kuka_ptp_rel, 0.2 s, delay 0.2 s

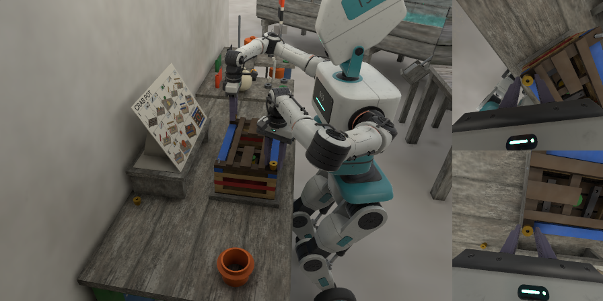R joints 107 47 -97 103 -77 93 -110, 451 -219 184, 0 0 -100, 25 97 0, 39. L joints 112 42 -96 126 108 -88 134, 334 140 184, 0 0 -100, 78 -62 0, 39. Torso joints 314. Base. Camera 548 1055 900, -4 -81 -58, -100 5 -1

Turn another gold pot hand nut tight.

R: GRIP(13.9)
L: PTP_REL {A1 0.00, A2 0.01, A3 -0.04, A4 -0.01, A5 0.02, A6 0.03, A7 1.25}
L: GRIP(13.9)
